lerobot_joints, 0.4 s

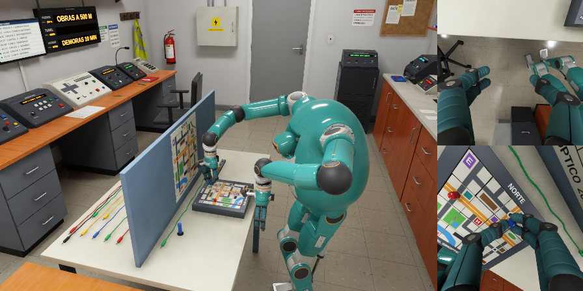R joints 77 36 -70 85 -103 86 -58, 483 -81 77, 0 0 -100, 52 -85 0, 2, tips 0 -10 145, 12 10 146, -12 8 146. L joints 73 87 -80 135 -97 72 -45, 303 285 117, -1 0 -100, -35 -94 0, 67, tips 0 43 145, 12 -42 147, -12 -42 147. Torso joints 486. Base. Camera 536 1251 910, -6 -90 -43, -100 8 -1
{"right_j1.pos": 76.6, "right_j2.pos": 36.5, "right_j3.pos": -69.6, "right_j4.pos": 85.5, "right_j5.pos": -102.7, "right_j6.pos": 85.9, "right_j7.pos": -58.3, "right_grip.pos": 1, "right_thumb_x.pos": 0.0, "right_thumb_y.pos": -9.8, "right_thumb_z.pos": 144.7, "right_index_x.pos": 11.5, "right_index_y.pos": 9.7, "right_index_z.pos": 146.1, "right_middle_x.pos": -11.5, "right_middle_y.pos": 8.4, "right_middle_z.pos": 146.3, "left_j1.pos": 73.3, "left_j2.pos": 87.1, "left_j3.pos": -79.6, "left_j4.pos": 135.3, "left_j5.pos": -96.8, "left_j6.pos": 72.1, "left_j7.pos": -44.5, "left_grip.pos": 53, "left_thumb_x.pos": 0.0, "left_thumb_y.pos": 42.6, "left_thumb_z.pos": 145.1, "left_index_x.pos": 11.5, "left_index_y.pos": -41.8, "left_index_z.pos": 146.6, "left_middle_x.pos": -11.5, "left_middle_y.pos": -41.9, "left_middle_z.pos": 146.7, "t1.pos": 486.0, "forward.pos": 0.0, "left.pos": 0.0, "turn_left.pos": 0.0}

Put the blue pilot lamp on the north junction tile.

{"right_j1.pos": 76.1, "right_j2.pos": 36.0, "right_j3.pos": -70.0, "right_j4.pos": 85.1, "right_j5.pos": -103.4, "right_j6.pos": 85.0, "right_j7.pos": -58.3, "right_grip.pos": 0, "right_thumb_x.pos": 0.0, "right_thumb_y.pos": -1.0, "right_thumb_z.pos": 140.8, "right_index_x.pos": 11.5, "right_index_y.pos": 2.7, "right_index_z.pos": 143.4, "right_middle_x.pos": -11.5, "right_middle_y.pos": 2.7, "right_middle_z.pos": 144.2, "left_j1.pos": 73.3, "left_j2.pos": 87.2, "left_j3.pos": -79.6, "left_j4.pos": 135.3, "left_j5.pos": -96.8, "left_j6.pos": 72.0, "left_j7.pos": -44.5, "left_grip.pos": 54, "left_thumb_x.pos": 0.0, "left_thumb_y.pos": 42.8, "left_thumb_z.pos": 145.1, "left_index_x.pos": 11.5, "left_index_y.pos": -42.5, "left_index_z.pos": 146.6, "left_middle_x.pos": -11.5, "left_middle_y.pos": -42.5, "left_middle_z.pos": 146.7, "t1.pos": 486.0, "forward.pos": -0.1, "left.pos": -0.1, "turn_left.pos": 0.0}
